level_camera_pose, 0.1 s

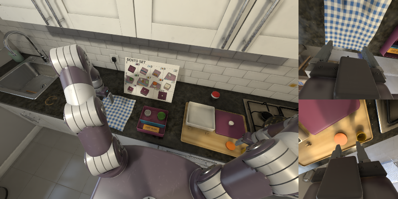R 554 740 194, 0 100 1, 85 1 -53, 48. L -299 660 471, 0 100 0, 97 0 -25, 94. Base. Camera 828, 0 81 59, 100 0 0
R639685299500600501585501447048 L425665368500600500597500475094 B500500500

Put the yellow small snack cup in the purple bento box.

R647687294501600500586499450048
